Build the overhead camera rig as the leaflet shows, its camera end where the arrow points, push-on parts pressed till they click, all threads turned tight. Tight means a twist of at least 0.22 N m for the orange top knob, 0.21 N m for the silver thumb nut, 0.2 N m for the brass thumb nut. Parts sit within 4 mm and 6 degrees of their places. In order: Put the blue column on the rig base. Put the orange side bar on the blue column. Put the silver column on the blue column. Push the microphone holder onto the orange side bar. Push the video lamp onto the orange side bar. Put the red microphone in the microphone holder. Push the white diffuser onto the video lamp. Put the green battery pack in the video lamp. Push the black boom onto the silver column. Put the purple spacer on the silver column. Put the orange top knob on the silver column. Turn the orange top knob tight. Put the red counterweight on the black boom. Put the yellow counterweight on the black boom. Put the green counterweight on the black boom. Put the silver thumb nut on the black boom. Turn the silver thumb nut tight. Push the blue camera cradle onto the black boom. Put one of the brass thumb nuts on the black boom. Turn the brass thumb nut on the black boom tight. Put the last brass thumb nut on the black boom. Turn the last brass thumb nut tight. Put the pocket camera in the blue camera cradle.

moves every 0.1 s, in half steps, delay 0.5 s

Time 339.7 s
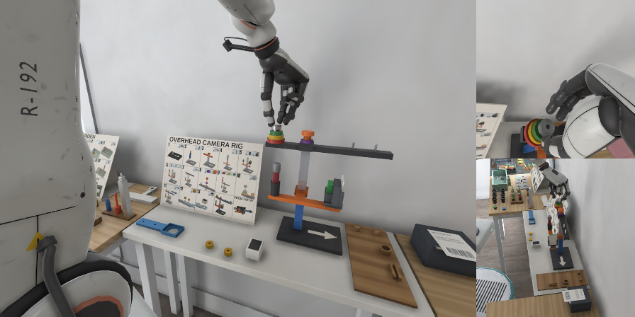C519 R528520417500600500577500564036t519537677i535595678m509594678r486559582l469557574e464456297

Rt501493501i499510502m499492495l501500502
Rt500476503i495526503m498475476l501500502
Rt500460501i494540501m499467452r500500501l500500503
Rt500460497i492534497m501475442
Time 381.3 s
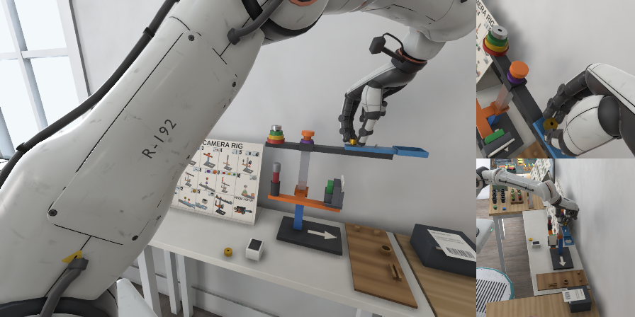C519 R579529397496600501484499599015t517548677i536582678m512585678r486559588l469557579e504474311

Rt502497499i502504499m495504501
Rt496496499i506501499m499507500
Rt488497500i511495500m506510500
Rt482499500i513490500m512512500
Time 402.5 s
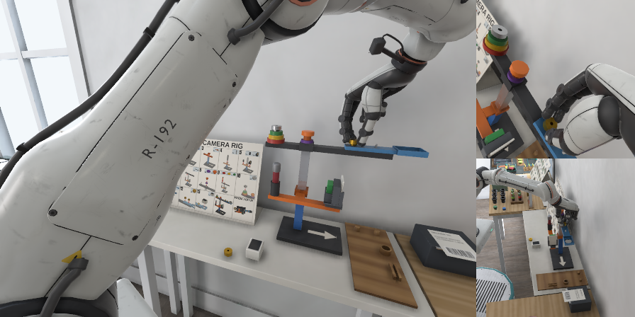C519 R579529397496600501484499599013t516549677i538581678m514586677r486559588l469557579e504474311

Rt503499499i499503499m495502500
Rt502497499i501504499m495504501
Rt499497500i505502500m498505501
Rt492497500i510498501m504509501
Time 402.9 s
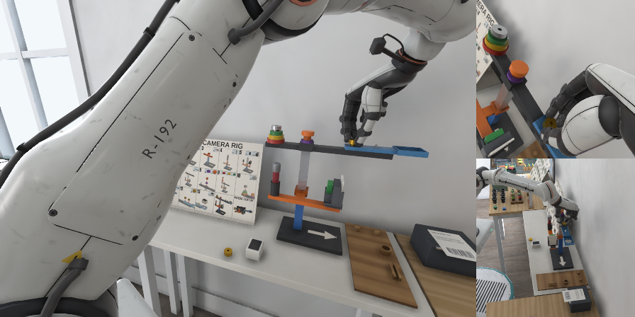C519 R580529397496600501484499599014t526548677i530587678m507579678r486559588l469557579e504474311

Rt484499500i513492500m510511500
Rt482501500i512488500m513510500
Rt489504499i506490499m510505499
Rt498510499i499491499m505497499
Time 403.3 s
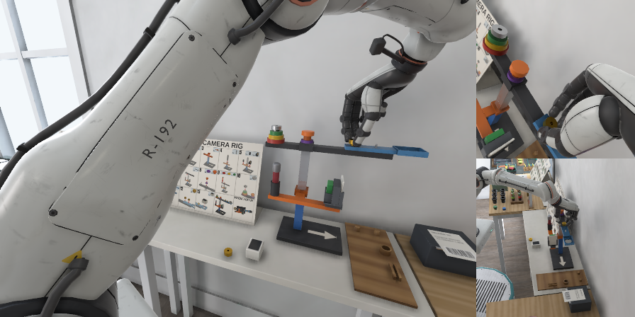C519 R579530397496600501484499599016t530547677i526591677m502578677r486559588l469557579e504474311

Rt505516497i494491498m501491498
Rt507517497i493491498m499489498
Rt510514497i495495498m498490497
Ri495495498m497490497
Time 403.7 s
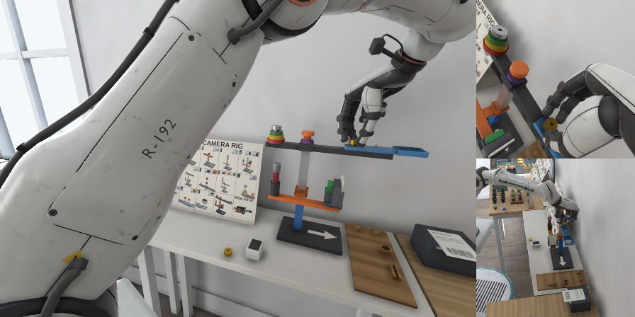C519 R579529397496600501484499599022t519544677i539587678m508588678r486559588l469557579e504474311

Rt511514496i494496498m496490497
Rt510515495i493495497m494490497
Rt510516494i493495496m494489497
Rt509517494i493494496m495489497
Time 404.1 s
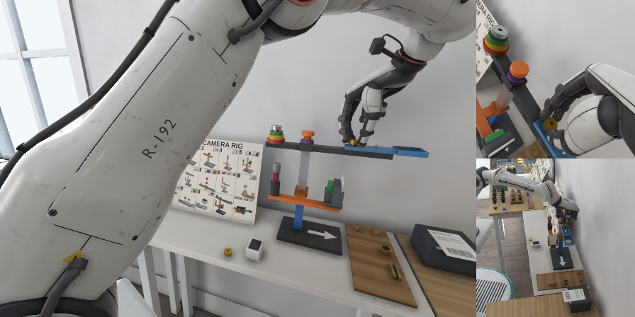C519 R579529397496600501484499599012t512550676i541578678m516588677r486559588l469557579e504474311

Rt508518495i493493497m496490498
Rt506518495i494493497m497490498
Ri495492497
Rt503500500i498502500m497501501
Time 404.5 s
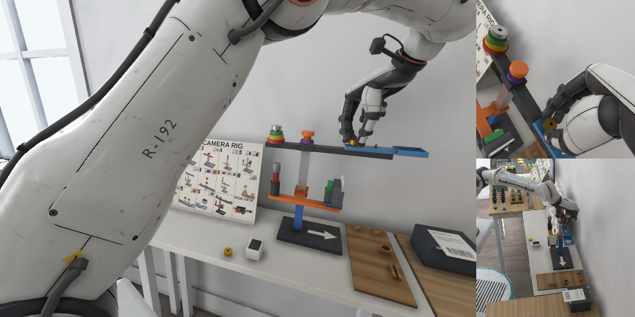C519 R579529397496600501484499599014t518548677i537582679m514585677r486559588l469557579e505474311

Rt503497500i501504500m495503501
Rt501496500i503504500m495505501
R497500500t494496499i507500499m500508500
Rt486497500i512494500m508511500
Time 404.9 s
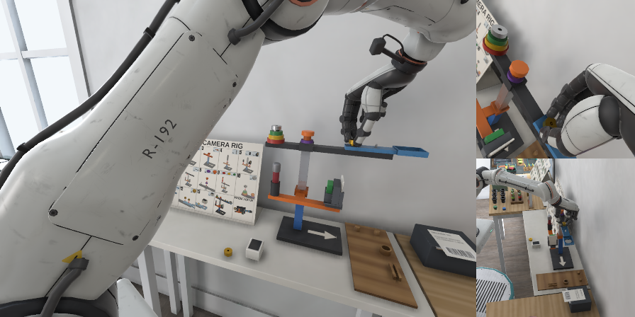C519 R579530397496600501484499599013t527548677i530587678m506578677r486559588l469557579e504474311

Rt482500500i513489500m513511500
Rt486503500i509489500m512507500
Rt494508499i502491499m507500499
Rt502514497i496492498m502493498
